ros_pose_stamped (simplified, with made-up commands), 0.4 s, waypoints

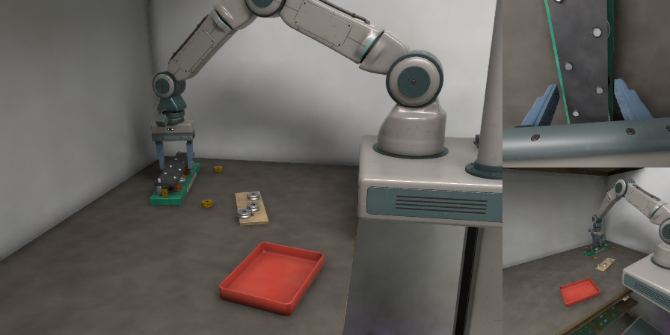R 671 -79 862, 0 -1 -100, 98 17 0, 69. Base. Camera 169 1090 1252, 23 -92 -31, -97 -23 -3
pose: {position: {x: 0.6712, y: -0.0794, z: 0.8622}, orientation: {x: 0.643, y: 0.766, z: -0.003, w: 0.002}}
gripper: {position: 0.0687}
base: {forward: 0.0000, left: 0.0000, turn_left: 0.000}

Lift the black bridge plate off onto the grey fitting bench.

pose: {position: {x: 0.6711, y: -0.0794, z: 0.8626}, orientation: {x: 0.640, y: 0.768, z: -0.002, w: 0.002}}
gripper: {position: 0.0429}
